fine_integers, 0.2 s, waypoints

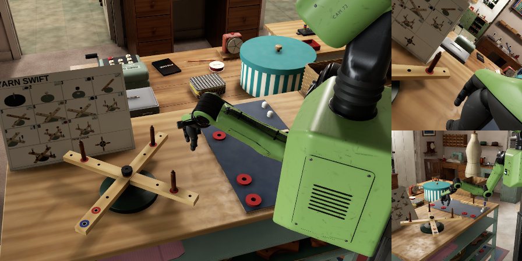R 488 -357 128, 0 -1 -100, 71 -70 1, 17, tips 15 25 124, 15 69 125, 7 44 74, -10 40 66. Base. Camera 46 561 947, 33 -72 -60, -91 -42 1
48840,-35723,12787,28883,12142,15,1652,1501,2485,12406,1529,6913,12543,651,4362,7426,-1004,4042,6605,0,0,0

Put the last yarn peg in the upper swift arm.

48839,-35692,12792,28863,12130,0,1650,1515,2472,12408,1517,6881,12474,648,4371,7446,-1001,4044,6549,-1,0,-121
